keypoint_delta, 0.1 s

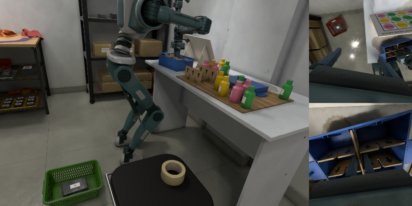R 190 298 1466, 0 100 0, 59 0 -81, 20. L 202 11 1810, 1 100 0, 9 0 -100, 110. Base. Camera 1119, 3 43 90, 100 -7 0

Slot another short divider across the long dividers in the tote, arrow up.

R504459494499499500501499502 L500500500
